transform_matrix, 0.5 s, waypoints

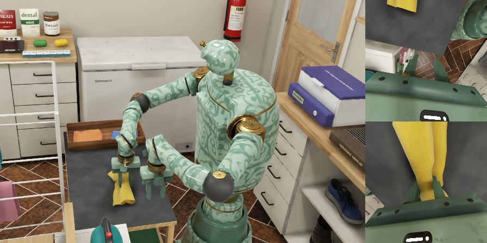R 469 4 16, 1 0 -100, 100 -4 1, 29. L 394 216 123, -1 -1 -100, -100 -1 1, 40. Base. Camera 712 1372 1132, -28 -82 -50, -96 28 8
right matrix: 0.041 0.999 0.010 0.469 0.999 -0.041 0.003 0.004 0.004 0.010 -1.000 0.016; gripper: 0.029
left matrix: 0.008 -1.000 -0.012 0.394 -1.000 -0.008 -0.006 0.216 0.006 0.013 -1.000 0.123; gripper: 0.040
base: 0.000 0.000 0.000

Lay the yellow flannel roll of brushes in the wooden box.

right matrix: 0.027 1.000 0.009 0.470 1.000 -0.027 0.003 0.002 0.003 0.009 -1.000 0.036; gripper: 0.019
